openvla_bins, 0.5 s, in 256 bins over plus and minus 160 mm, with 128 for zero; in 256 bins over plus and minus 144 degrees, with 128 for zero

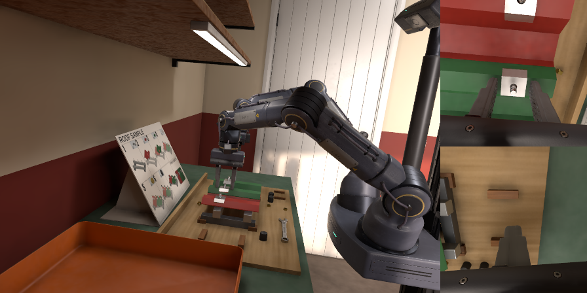R 72 55 1353, -9 98 19, 6 -19 98, 0. L 17 133 1107, -9 98 19, -98 -12 14, 41. Base. Camera 439, 9 -98 -19

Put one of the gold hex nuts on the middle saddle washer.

159 142 92 127 134 129 58 124 101 125 129 119 126 94 128 128 128
